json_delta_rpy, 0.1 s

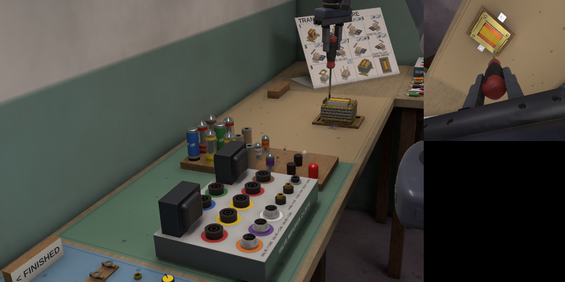R 445 -474 1033, 2 -1 -100, 60 80 0, 32. Base. Camera 98 1006 1329, 44 -82 -37, -89 -45 -7

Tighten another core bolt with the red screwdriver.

{"arm": {"position": {"x": 0.1, "y": -0.6, "z": 2.9}, "rotation": {"roll": 0.0, "pitch": 0.0, "yaw": 11.3}, "grip": 0.21}}
